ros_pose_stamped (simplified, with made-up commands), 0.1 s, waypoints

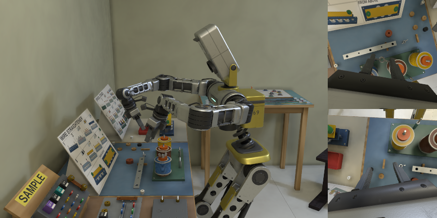R 469 -162 148, -42 -8 -90, -18 98 0, 59. L 443 81 169, 34 -25 -91, -60 -80 -1, 40. Base. Camera 555 1540 733, -12 -95 -28, -99 13 -2
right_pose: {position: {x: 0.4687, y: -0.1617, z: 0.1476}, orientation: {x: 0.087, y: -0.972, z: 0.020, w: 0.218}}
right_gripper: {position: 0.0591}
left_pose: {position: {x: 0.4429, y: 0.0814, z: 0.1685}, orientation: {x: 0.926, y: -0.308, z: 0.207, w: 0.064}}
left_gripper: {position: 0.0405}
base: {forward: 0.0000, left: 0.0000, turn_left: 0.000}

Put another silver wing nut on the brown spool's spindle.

right_pose: {position: {x: 0.4688, y: -0.1616, z: 0.1487}, orientation: {x: 0.084, y: -0.973, z: 0.019, w: 0.216}}
left_pose: {position: {x: 0.3866, y: 0.0438, z: 0.1656}, orientation: {x: 0.955, y: -0.202, z: 0.211, w: 0.045}}
left_gripper: {position: 0.0316}
base: {forward: 0.0004, left: 0.0000, turn_left: 0.000}
